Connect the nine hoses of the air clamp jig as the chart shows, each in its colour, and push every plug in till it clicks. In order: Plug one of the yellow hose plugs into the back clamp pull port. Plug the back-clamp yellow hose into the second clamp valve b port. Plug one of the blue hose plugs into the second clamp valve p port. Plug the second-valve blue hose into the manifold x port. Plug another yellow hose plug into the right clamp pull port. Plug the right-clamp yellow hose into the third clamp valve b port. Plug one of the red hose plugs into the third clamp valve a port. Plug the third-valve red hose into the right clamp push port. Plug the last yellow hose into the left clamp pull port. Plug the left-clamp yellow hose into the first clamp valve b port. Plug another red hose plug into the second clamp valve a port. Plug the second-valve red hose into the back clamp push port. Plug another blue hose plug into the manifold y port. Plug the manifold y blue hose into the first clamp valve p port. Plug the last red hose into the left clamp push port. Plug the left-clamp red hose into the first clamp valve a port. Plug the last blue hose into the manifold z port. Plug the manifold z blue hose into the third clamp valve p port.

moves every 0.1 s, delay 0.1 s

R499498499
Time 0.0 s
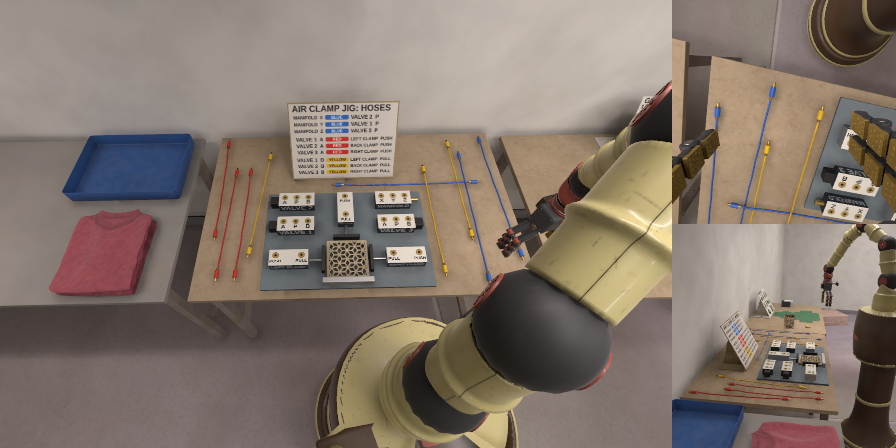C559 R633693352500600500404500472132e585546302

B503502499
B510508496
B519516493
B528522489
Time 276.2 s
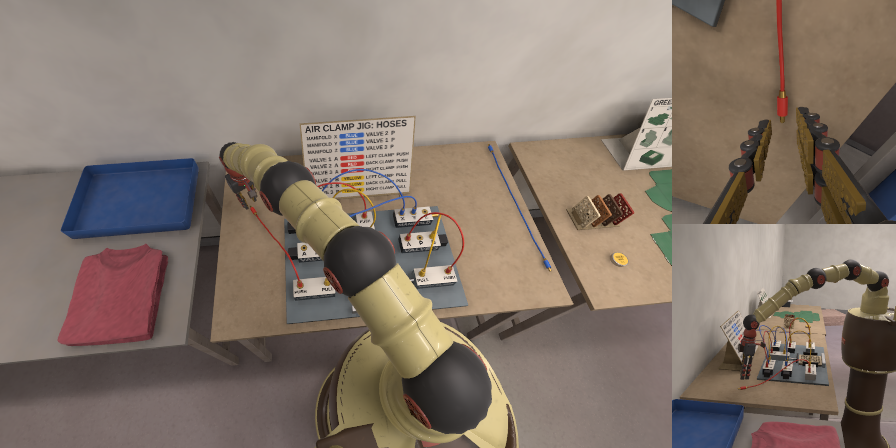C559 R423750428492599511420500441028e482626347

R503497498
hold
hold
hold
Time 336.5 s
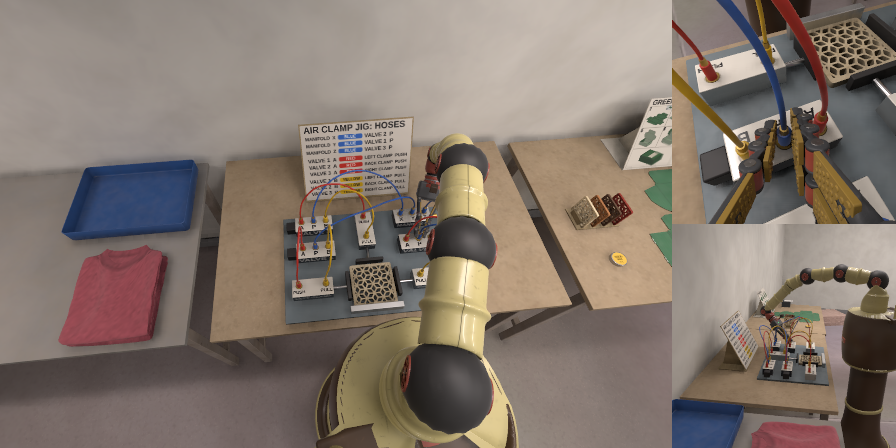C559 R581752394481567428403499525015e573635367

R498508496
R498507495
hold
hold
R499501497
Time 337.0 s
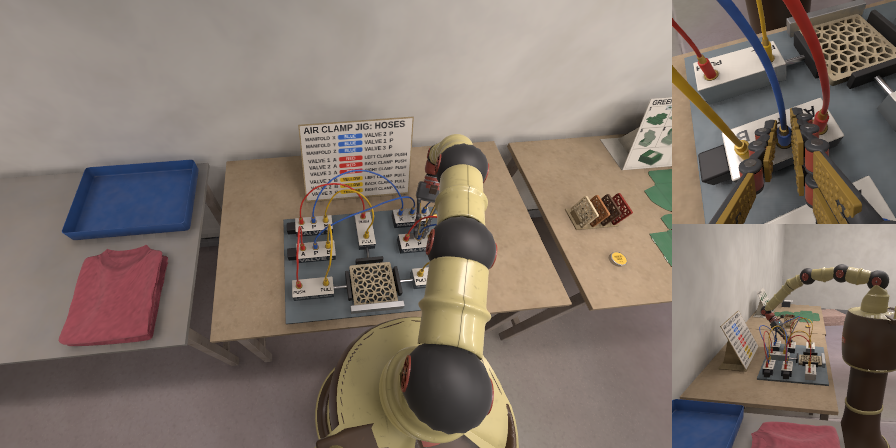C559 R581752394481568429403500525015e573635368

R499497499
R500496499
hold
hold
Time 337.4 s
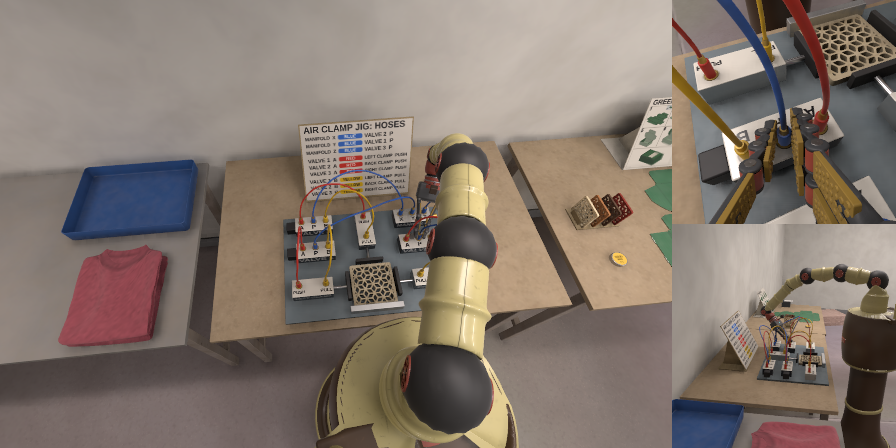C559 R581752393481568429403499525015e573634367

hold
hold
R499495499
hold
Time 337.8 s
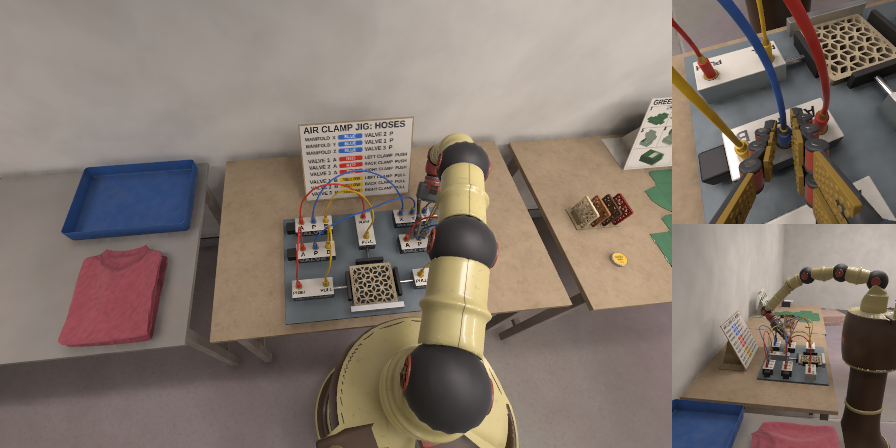C559 R581752393481568429403499525015e573633366

hold
hold
hold
R499498498
R499498498500500500500
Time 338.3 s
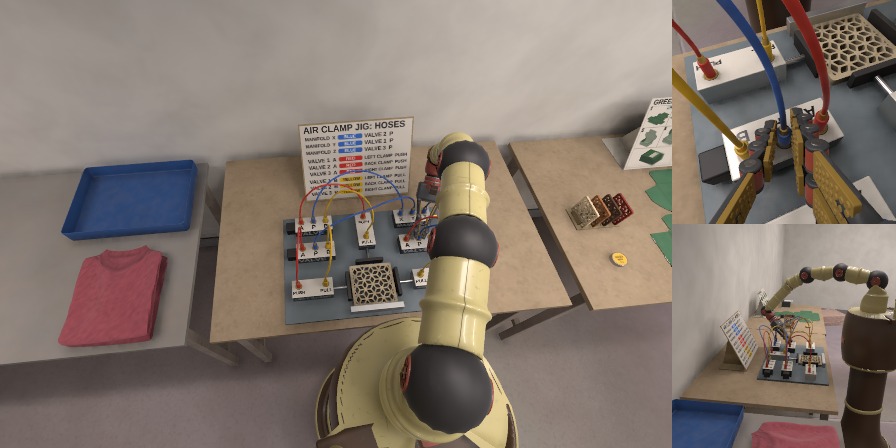C559 R580752392482568430403500525015e573633366

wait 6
R499498498500500500514
R499498498500500500513
hold
hold
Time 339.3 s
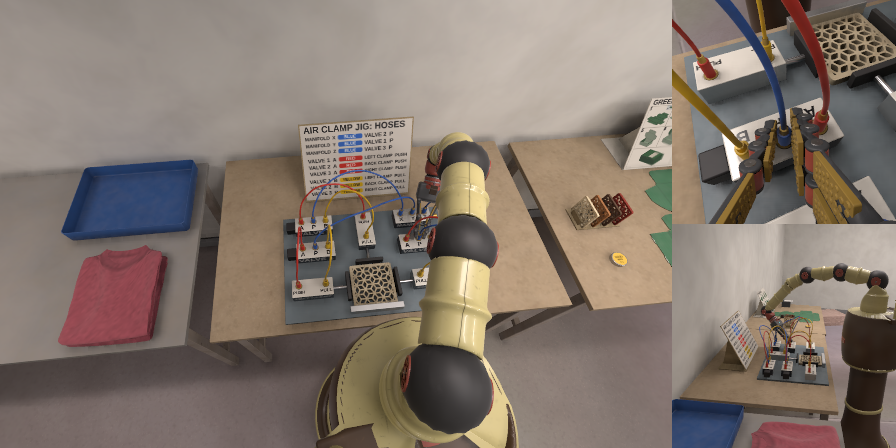C559 R580752393482569430403500525015e573633367

hold
hold
hold
hold
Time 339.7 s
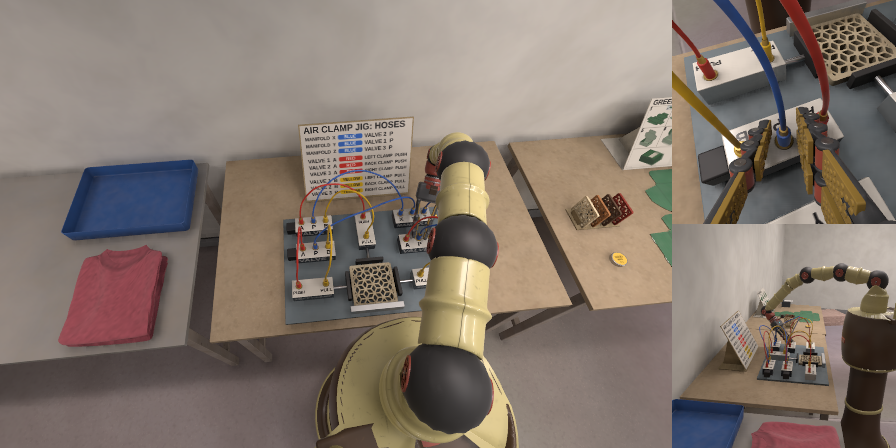C559 R580752393482569430403500525028e573633367

R500495501
R502485509
R505472519
R507458529
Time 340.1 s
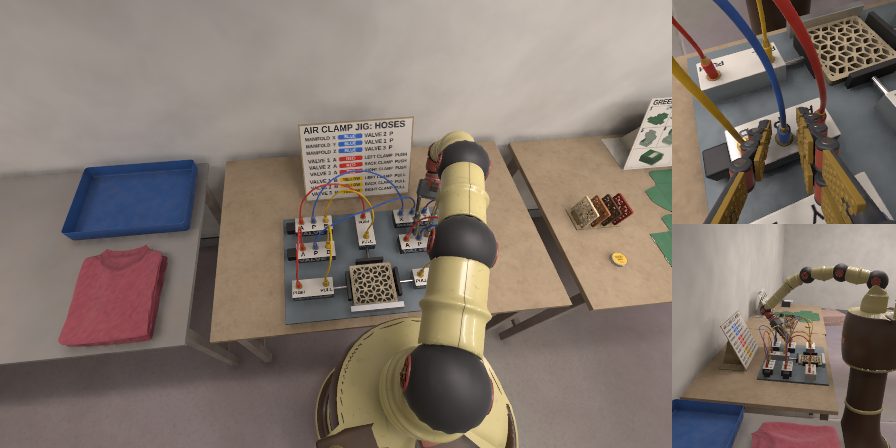C559 R582747397482569430403500525028e573632367

R508449531
R508442528501501500500
R508439522503502499500
R508437518507505498500
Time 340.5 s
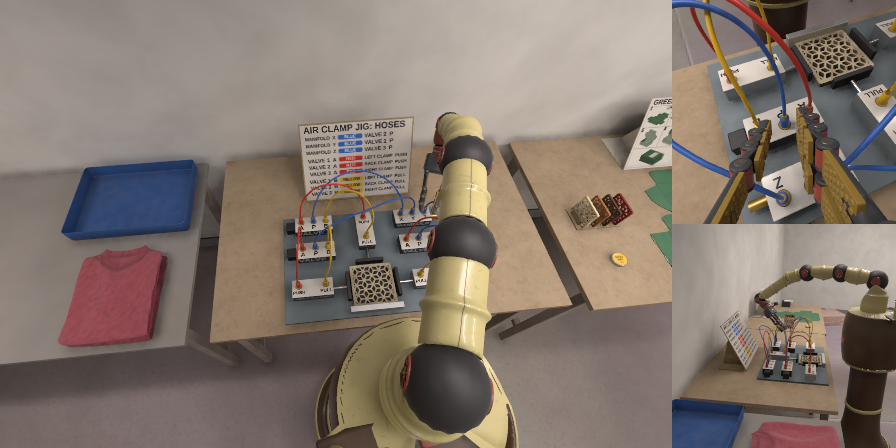C559 R585725409481570431403500526028e574625366

R509439514511507496500
R515445510513508496500
R522451508513508496500
R531457506512509495500
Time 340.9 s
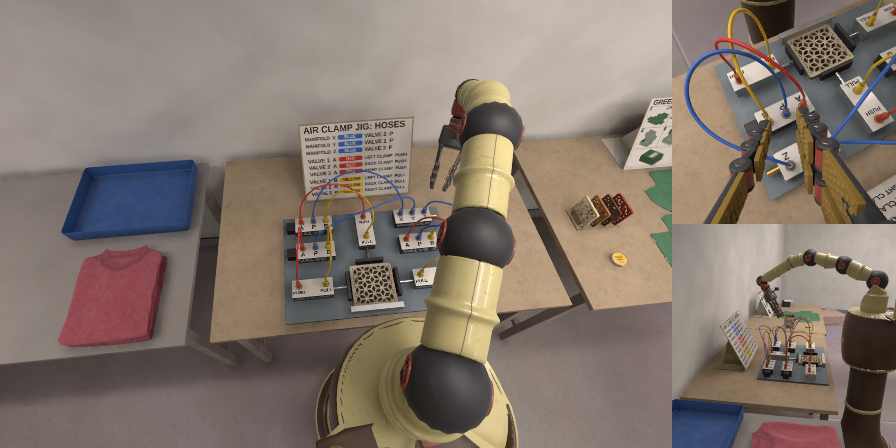C559 R592703415479582447407499536028e577599361

R538460503512509494500
R546464499513509494500
R552467495514510493500
R557471492514510493500
